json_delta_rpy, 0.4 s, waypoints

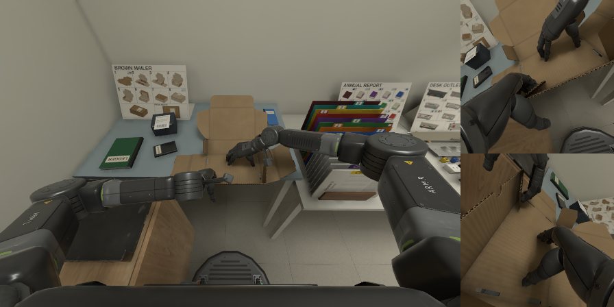R 505 -51 15, 12 1 -99, 10 99 2, 96, tips 15 -10 124, 21 103 125, 5 104 125, -13 104 121, -28 103 103. L 364 65 37, -5 -19 -98, -99 -9 6, 80, tips 15 0 124, 21 -95 125, 4 -94 125, -12 -95 121, -28 -96 107. Base. Head 0 49. Camera 69 -1 587, 66 0 -75, 0 -100 0

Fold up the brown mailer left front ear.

{"right": {"position": {"x": -2.4, "y": -1.4, "z": -9.6}, "rotation": {"roll": -1.5, "pitch": 0.7, "yaw": -0.2}, "thumb": {"thumb_x": 0.0, "thumb_y": 0.9, "thumb_z": 0.6}, "index": {"index_x": 0.0, "index_y": 0.7, "index_z": 0.0}, "middle": {"middle_x": -1.0, "middle_y": 5.6, "middle_z": 0.2}, "ring": {"ring_x": 0.0, "ring_y": 0.2, "ring_z": 0.0}, "little": {"little_x": 0.0, "little_y": 0.1, "little_z": 0.0}}, "left": {"position": {"x": 4.0, "y": 2.0, "z": 0.0}, "rotation": {"roll": 0.0, "pitch": 0.1, "yaw": 0.0}, "grip": 0.82, "thumb": {"thumb_x": 0.1, "thumb_y": 0.1, "thumb_z": -0.1}, "index": {"index_x": -0.1, "index_y": 0.5, "index_z": 0.1}, "ring": {"ring_x": -0.1, "ring_y": -1.4, "ring_z": 0.0}, "little": {"little_x": -0.1, "little_y": -1.0, "little_z": 0.0}}, "base": {"forward": -0.1, "left": 0.3, "turn_left": 0.0}}
